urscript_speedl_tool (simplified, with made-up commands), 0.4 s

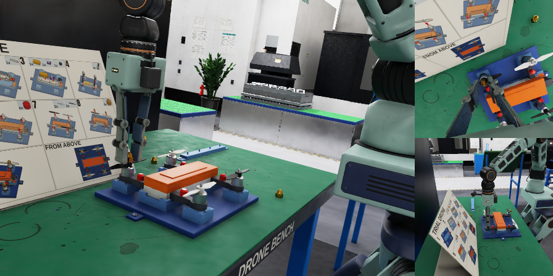R -125 197 712, 1 100 0, 64 -1 77, 23. Base. Camera 287, 3 21 98, 99 -13 0

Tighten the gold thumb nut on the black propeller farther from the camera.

speedl(in_tool([0.000, -0.001, 0.000, 0.00, 0.00, -2.24]), a=5)
rq_move(213)
set_base([0.000, 0.000, 0.000])
